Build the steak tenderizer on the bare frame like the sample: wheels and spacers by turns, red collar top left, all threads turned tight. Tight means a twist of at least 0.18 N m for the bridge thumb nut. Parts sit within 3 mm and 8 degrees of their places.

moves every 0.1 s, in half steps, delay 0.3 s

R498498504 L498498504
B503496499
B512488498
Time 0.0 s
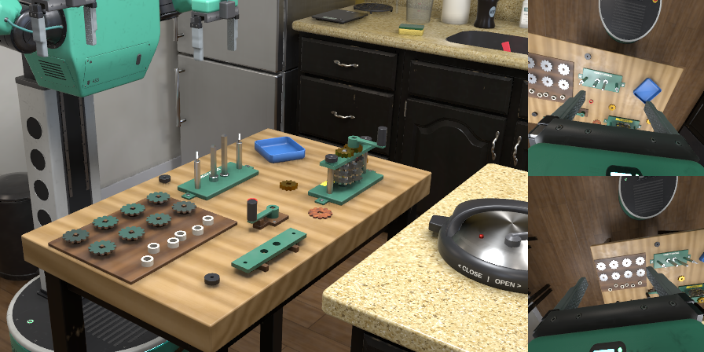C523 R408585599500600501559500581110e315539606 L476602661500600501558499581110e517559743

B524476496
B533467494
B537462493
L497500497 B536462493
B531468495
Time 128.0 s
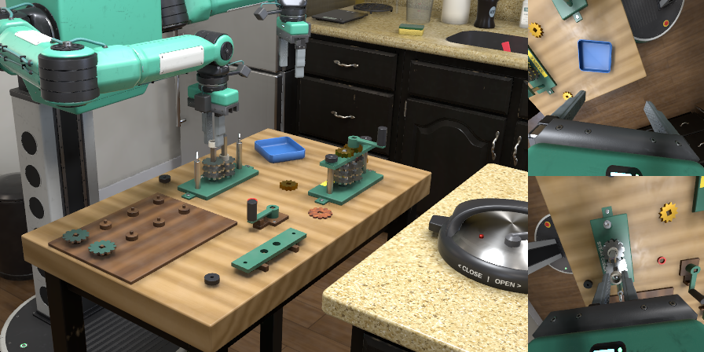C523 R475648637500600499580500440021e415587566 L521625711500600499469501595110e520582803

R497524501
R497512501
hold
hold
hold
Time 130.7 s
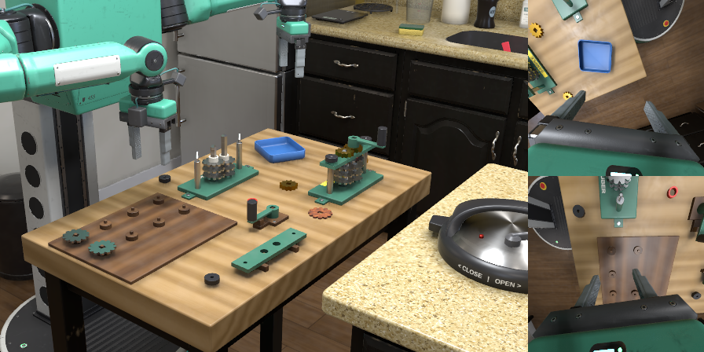C523 R443644599501600500589499454061e363588550 L521625711500600499469501595110e520582803

R429522416497490501500
R428530418497490501500
R437536428500490500500
R449540441500492500500
R465536464
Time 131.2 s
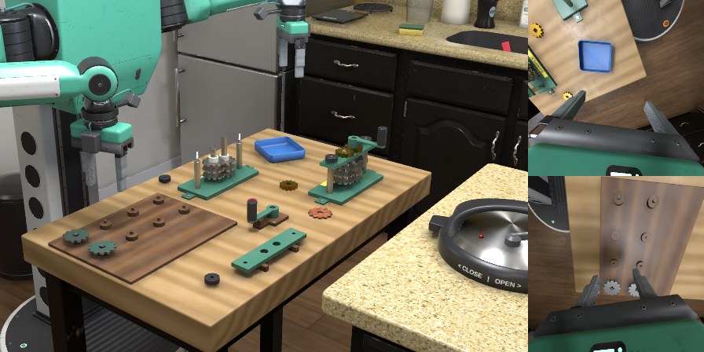C523 R424650576500600500593500462061e333591554 L521625711500600499469501595110e520581803

R484528482
R495518496
R499512502
hold
hold
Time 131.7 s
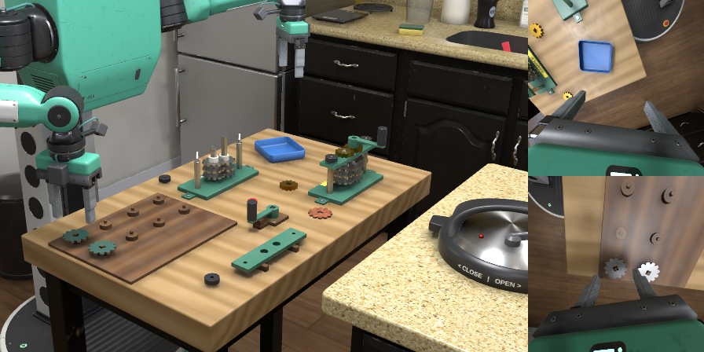C523 R412659563500600501595500467061e320594559 L521625711500600500469500595110e520581803

R499498502
hold
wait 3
R500498504
hold
hold
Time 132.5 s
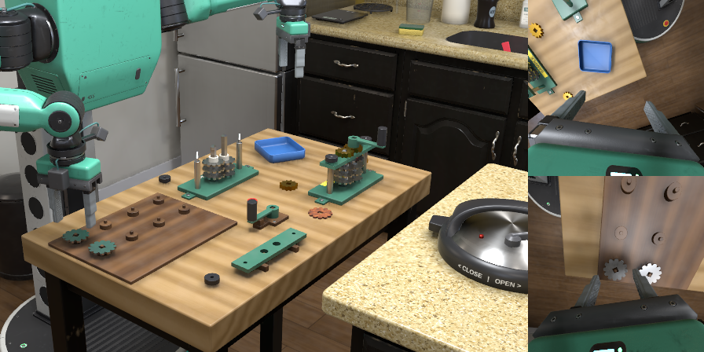C523 R412661563500600500594500467061e320594559 L521625711500600500469500595110e520581803

hold
R499510502
R498520504
R497528503
R499530502
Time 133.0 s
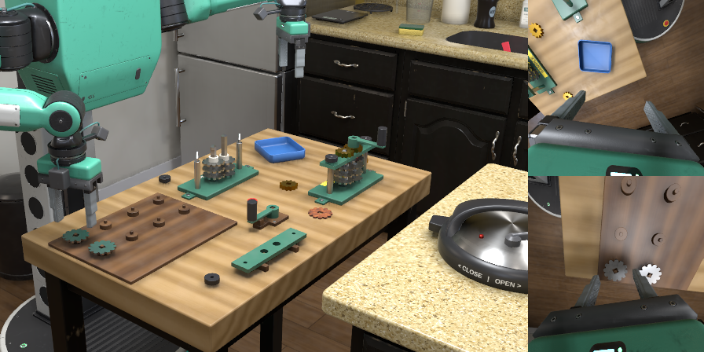C523 R413661563500600500594500467061e320594559 L521625711500600500469500595110e520581803

R499526502
R499516502
R497508501
hold
hold
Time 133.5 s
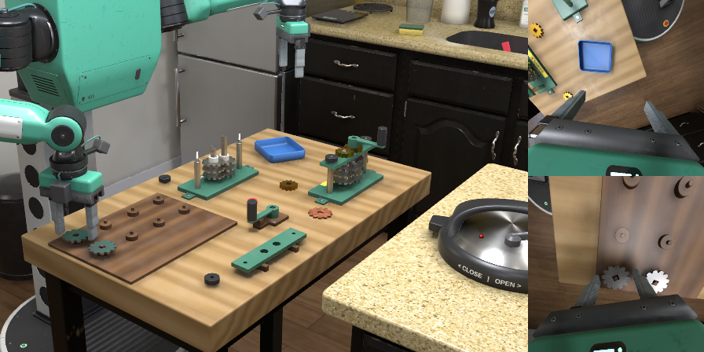C523 R412668564500600500595500467061e321595558 L521625711500600500469500595110e520581803

R499498502500500500483
hold
hold
hold
R500498500498500499492
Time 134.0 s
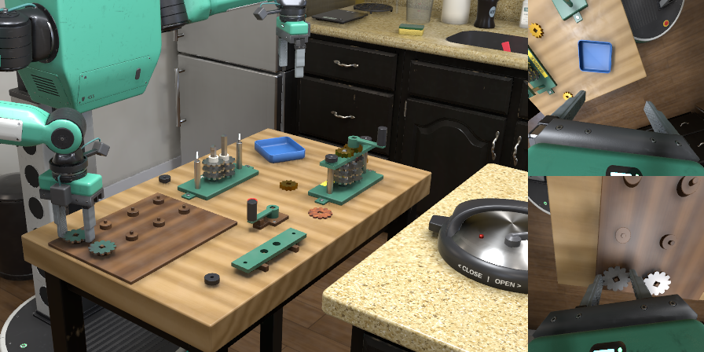C523 R412669564500600500594500467050e321596558 L521625711500600500469500595110e520581803

hold
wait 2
R497484503e503492499
R500468506500502500500e503488499
R514454519500504500500
R530450537500508500500
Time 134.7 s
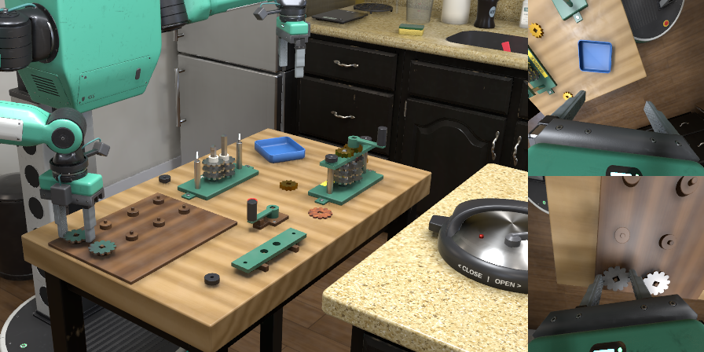C523 R413669564500600500595500467049e321596558 L521625711500600500469500595110e520581803

R547448559500512500500
R560450573500514500500
R566456580502516501500e593488470
R569460583502516501500e606486475
R569462583500516500500e609486479
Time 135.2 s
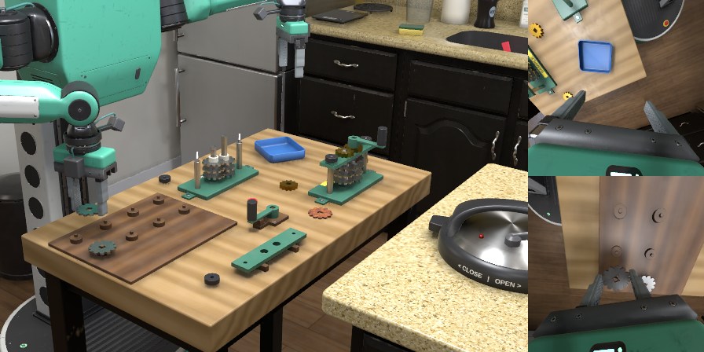C523 R420657573500600500592500461049e327593556 L521625711500600500469500595110e520581803

R568466585501518498500e612486487 Le500494500
R568468585501518498500e616484493 Le502504496
R568470585501518498500e620484503
R569470583501518498500 Le502502494
R569474583502518501500
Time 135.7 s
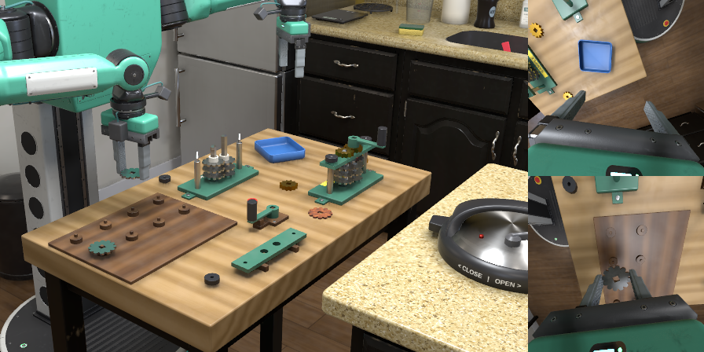C523 R439648594500600500585500447049e354590550 L521625711500600500469500595110e520580803

R568474585501516498500
R569480588501516498500
R572480587501518498500
R571484584502518501500
R569488583500518500500
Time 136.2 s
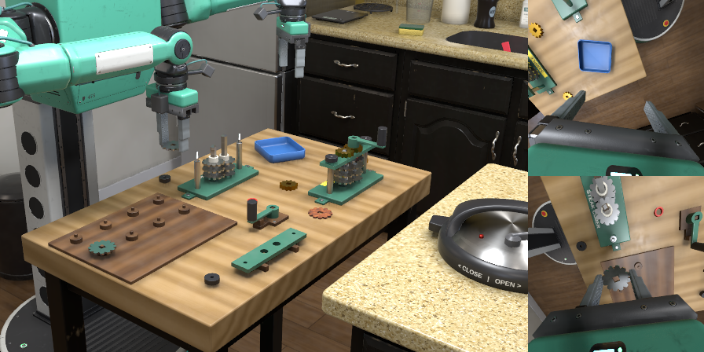C523 R457641617500600500575500434049e386584553 L521625711500600500469500595110e520581803

R565494582501516498500
R556504569501514498500
R542514550501510498500
R521520526501506498500
R505520509
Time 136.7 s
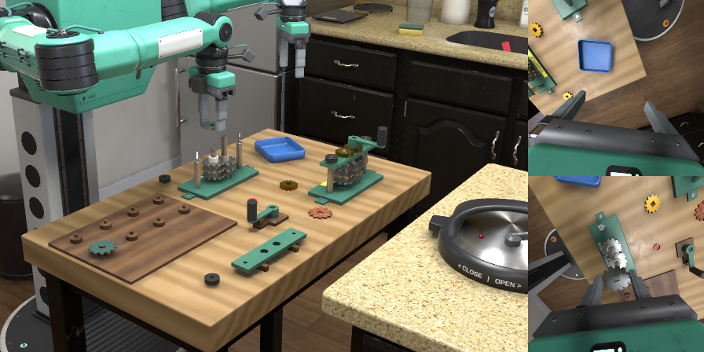C523 R477638639500600500564500423049e415582566 L521625711500600499469500595110e520581803

R497514501
R496508498
hold
hold
hold
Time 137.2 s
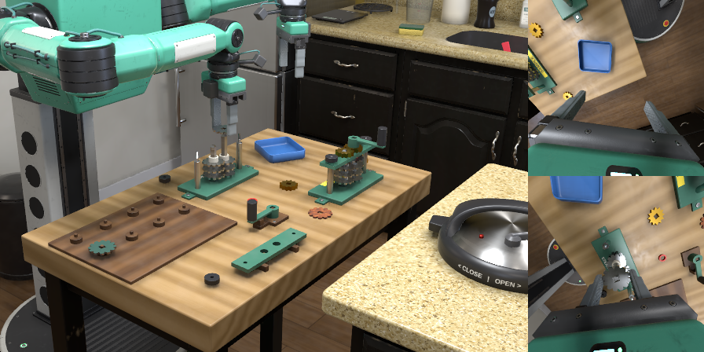C523 R481643644500600500561500421049e423585572 L521625711500600499470500595110e520581803

hold
hold
hold
R496498498
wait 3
R497504501
R499510502
R499516502
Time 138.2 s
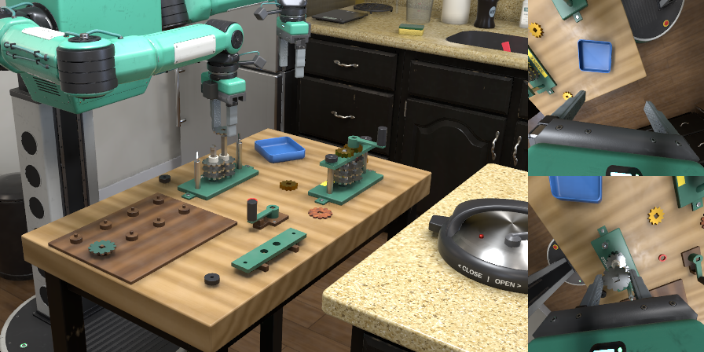C523 R481643644500600500561500421049e422585572 L521625711500600499469500595110e520581803

R498516499
R498522499
R496528500
R496538500
R496544500
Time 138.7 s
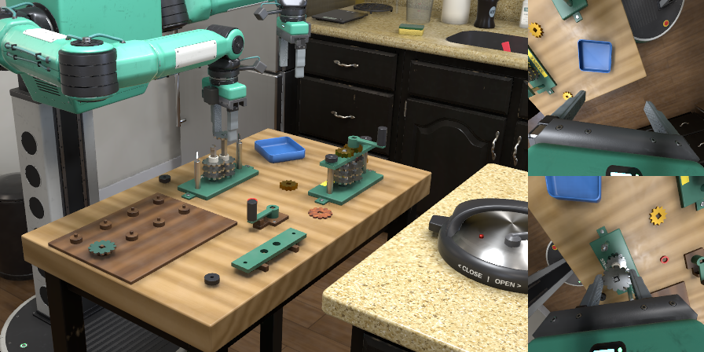C523 R481647644500600500561500421049e423587572 L521625711500600499469501595110e520581803

R496538500
R497524501
R497510501
hold
hold
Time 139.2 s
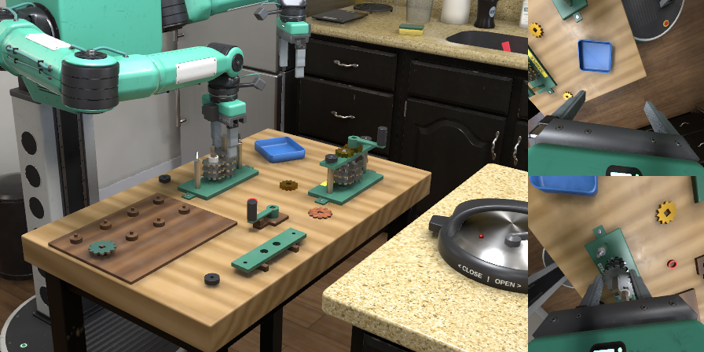C523 R481657644500600500561500421049e423592572 L521625711500600499469500595110e520581803

R496498498500500500512
hold
hold
hold
R498496499
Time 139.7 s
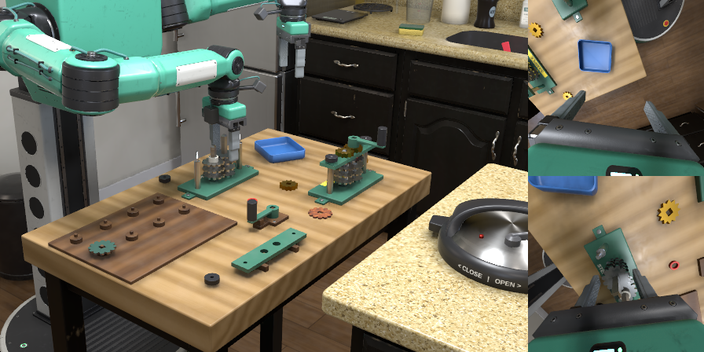C523 R481658644500600500561500421061e423593572 L521625711500600499469501595110e520581803

R497482501
R497462501
R497434501e498460499
R496414498
R497396497
R498390495
R501390492
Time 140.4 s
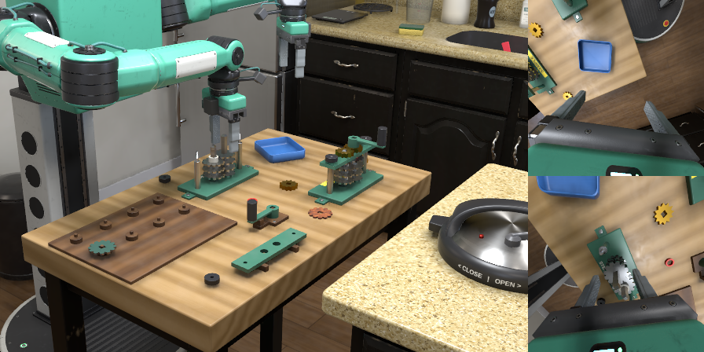C523 R481650644500600500561500421061e423589572 L521625711500600499469500595110e520581803

R503390488
R506392481
R511394474
R516406463
R519422454
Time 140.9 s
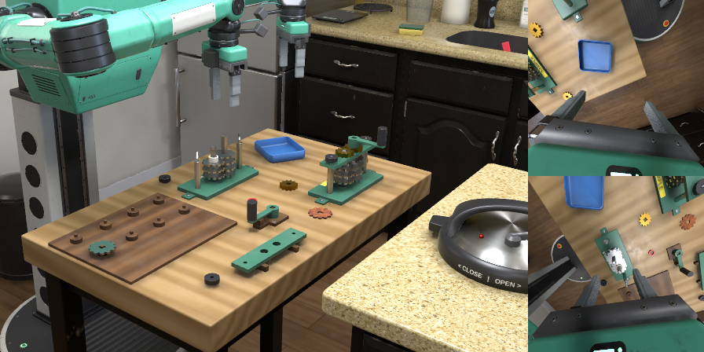C523 R482622642500600500561500421061e421574572 L521625711500600499469501595110e520581803

R523454447
R526490444500498500471
R528530440
R527560442e497530488
R524584447
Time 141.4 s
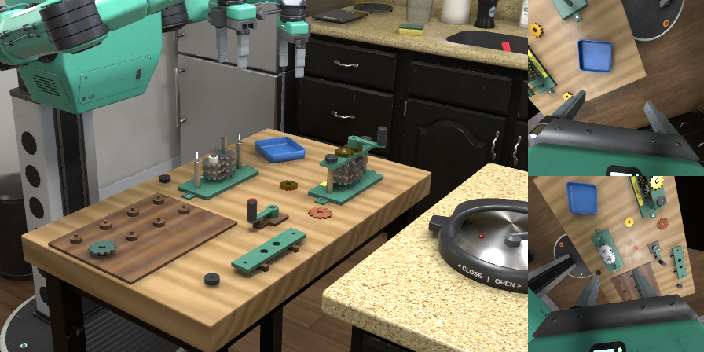C523 R487601632500600500561500421061e418565573 L521625711500600499469501595110e520581803

R520594458
R514602467
R511604474
R509606480
R507608483
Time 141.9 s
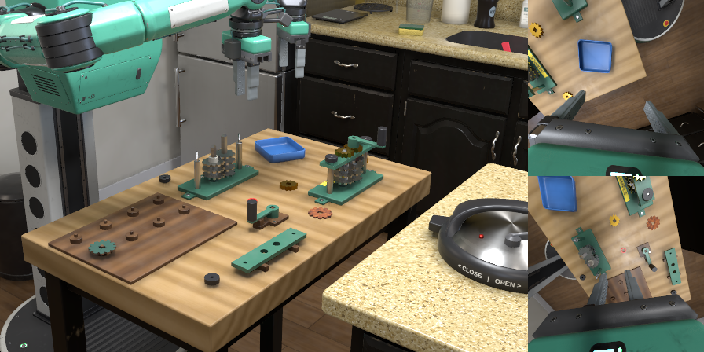C523 R494617618500600500562501421032e416574569 L521625711500600499469501595110e520581803

R503608488
R501602492
R500588496
R499570497
R498548499
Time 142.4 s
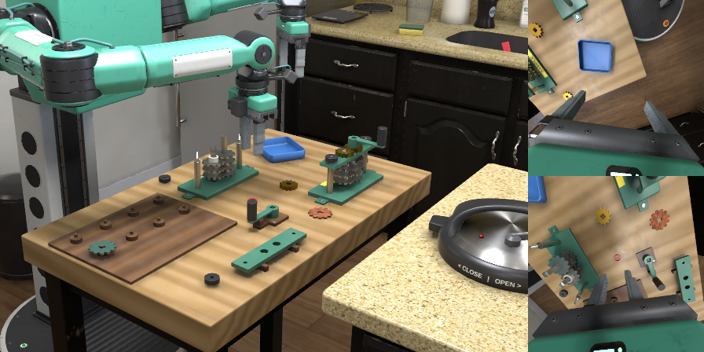C523 R497646613500600500562500421032e416589567 L521625711500600499469501595110e520581803

R497530501
R497514501
R496508500
R498502499
hold
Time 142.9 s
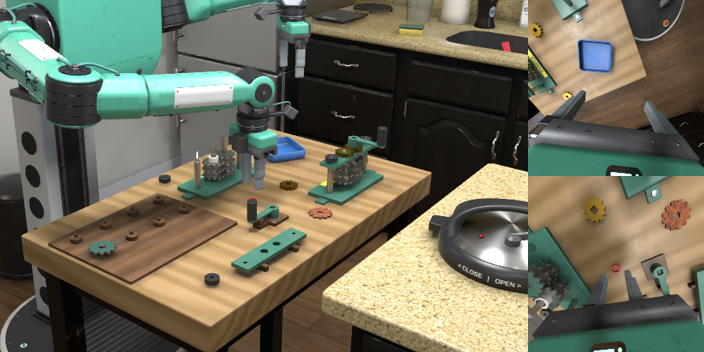C523 R497663612500600500562500421032e416598567 L521625711500600499469501595110e520581803

hold
hold
R498508499
R499518497
R499528497
R499530497
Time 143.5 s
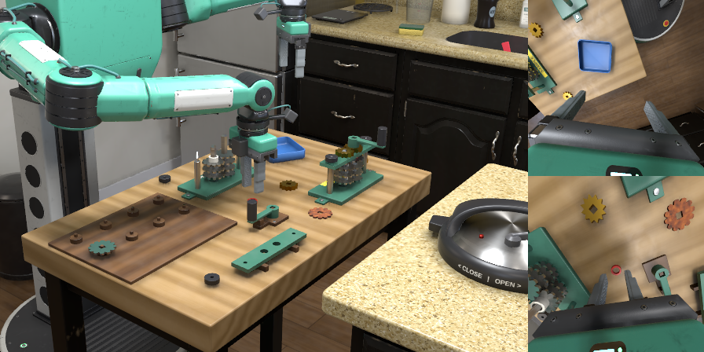C523 R497664612500600500562500421032e416599567 L521625711500600499469501595110e520581803

R498526499
R497518501
hold
hold
R496498498500500500484
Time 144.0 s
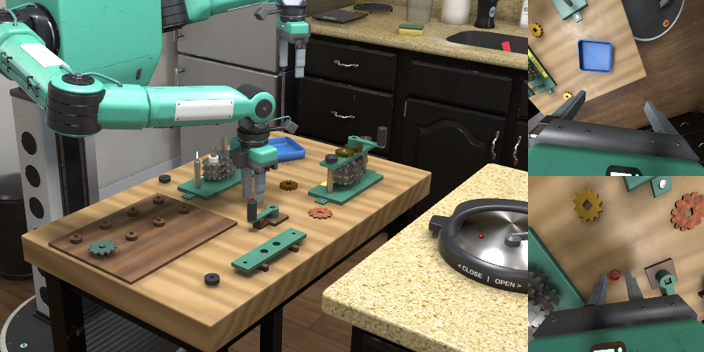C523 R498671612500600500562500421032e417602568 L521625711500600499469500595110e520581803

hold
hold
hold
R498498499500500500493
hold
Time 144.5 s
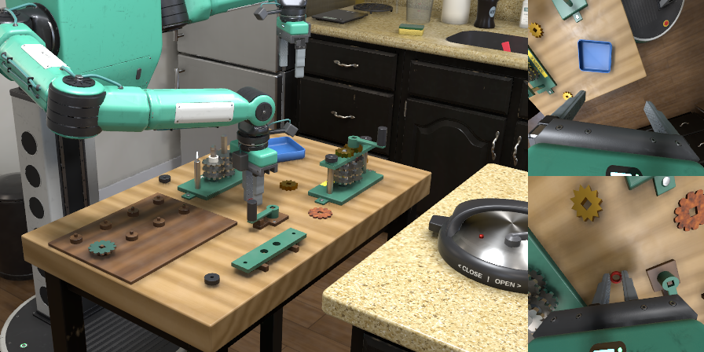C523 R498672612500600500562500421021e417603568 L521625711500600499469501595110e520581803

hold
R497498501500500500504
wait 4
R496486498
R495470502
R491456511
R485446524e503468499
R477434540
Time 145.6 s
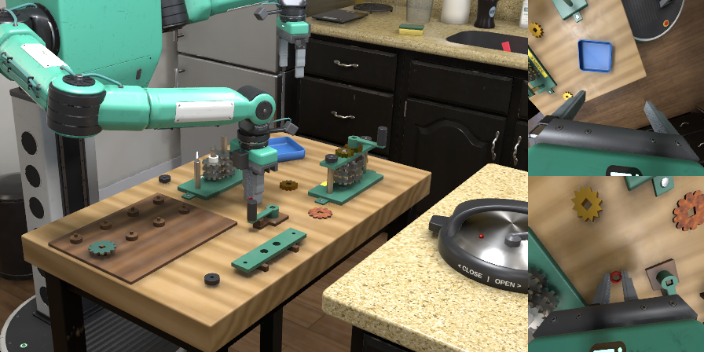C523 R498671612500600500562500421021e417602568 L521625711500600499469500595110e520581803

R469426554
R465424561
R462424564
R461428566
R460436568500500500500
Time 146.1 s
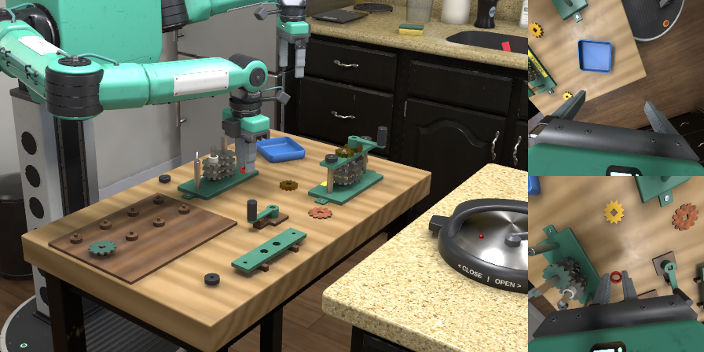C523 R493655622500600500562500421021e417594567 L521625711500600499469500595110e520582803

R464448565
R467464558
R476488542
R483508525
R491518511
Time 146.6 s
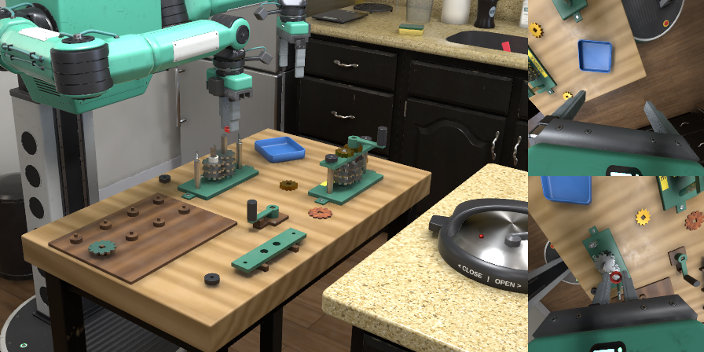C523 R484638639500600500562500421021e420585570 L521625711500600499469501595110e520581803

R497516503
R498512499
R496506498
R496502500
hold
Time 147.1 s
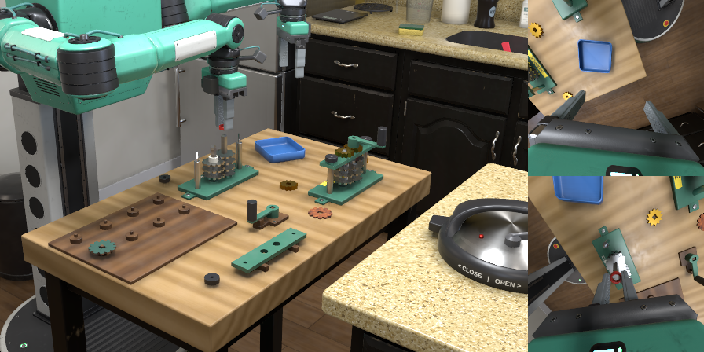C523 R481641644500600500562500421021e423585572 L521625711500600499469500595110e520581803

hold
hold
R498506499
R498512499
R498516499
R498516499
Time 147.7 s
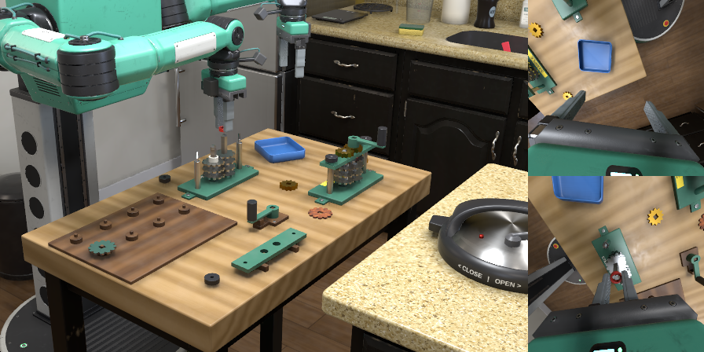C523 R481642644500600500562500421021e423586572 L521625711500600499469501595110e520581803

R498520499
R496524498
R496536500
R497542501
R498534499
